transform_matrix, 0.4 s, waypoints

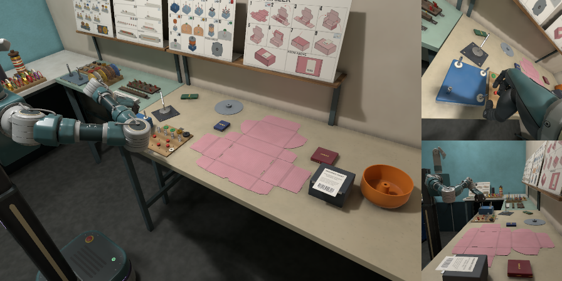R 475 -101 115, 1 0 -100, 94 -33 1, 19, tips 17 23 107, 17 71 108, 6 44 74, -10 41 65, -21 39 58. Base. Camera -199 -1174 834, 60 53 -60, 60 -79 -9
matrix: 0.334 0.942 0.013 0.475 0.943 -0.334 -0.001 -0.101 0.003 0.012 -1.000 0.115; gripper: 0.019; thumb: 0.017 0.023 0.107; index: 0.017 0.071 0.108; middle: 0.006 0.044 0.074; ring: -0.010 0.041 0.065; little: -0.021 0.039 0.058
base: 0.000 0.000 0.000

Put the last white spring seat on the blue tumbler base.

matrix: 0.117 0.993 0.006 0.482 0.993 -0.117 0.001 -0.253 0.002 0.005 -1.000 0.112; gripper: 0.020; index: 0.017 0.071 0.107; ring: -0.010 0.041 0.066; little: -0.021 0.039 0.059
